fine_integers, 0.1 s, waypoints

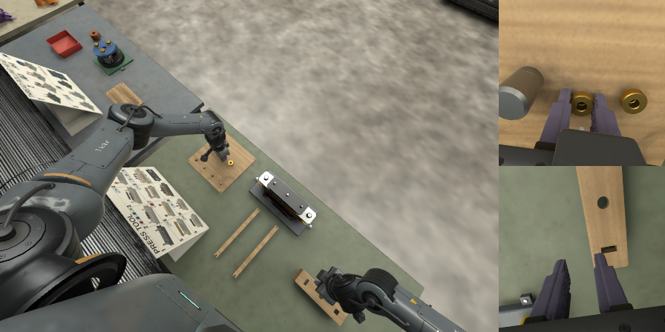R 250 -250 132, 0 0 -100, -99 17 0, 29. L 467 371 25, 0 0 -100, -29 -96 0, 26. Base. Camera 206 31 939, 30 20 -93, 56 -83 0
25028,-24987,13155,20240,-24025,71,2931,46728,37101,2532,-31072,4551,-51,2596,0,0,0

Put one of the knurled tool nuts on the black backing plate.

25064,-24997,13150,20202,-23998,204,2931,46576,36338,4482,-31101,4541,13,0,19,-33,-1
